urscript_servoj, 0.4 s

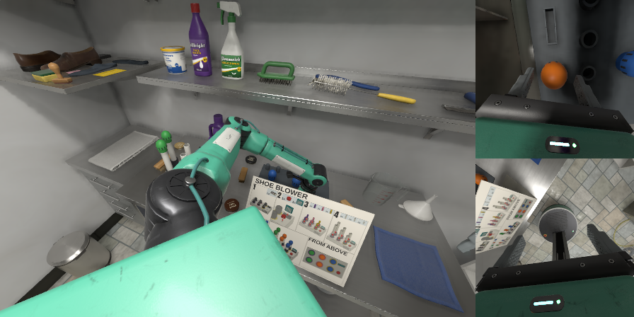R joints 111 25 -92 106 -70 92 -99, 500 -38 458, 0 0 -100, 0 -100 0, 110. L joints 70 54 -99 90 73 -77 158, 558 408 64, -11 18 -98, 88 47 -1, 71. Torso joints 856. Base. Head 65 40. Camera 93 79 757, 32 69 -65, 91 -42 0
servoj([1.9375, 0.4376, -1.5987, 1.8464, -1.2185, 1.6042, -1.7316]) # right
rq_move(0) # right
servoj([1.2262, 0.9486, -1.7261, 1.5650, 1.2740, -1.3392, 2.7636]) # left
rq_move(90) # left
set_torso([0.856])
set_base([0.000, 0.000, 0.0000])
set_head([1.1325, 0.7026])

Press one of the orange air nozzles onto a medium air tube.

servoj([1.9378, 0.4380, -1.5985, 1.8475, -1.2183, 1.6041, -1.7308]) # right
servoj([1.1795, 0.9216, -1.7278, 1.5176, 1.2502, -1.2940, 2.7607]) # left
set_base([0.000, 0.000, 0.0004])
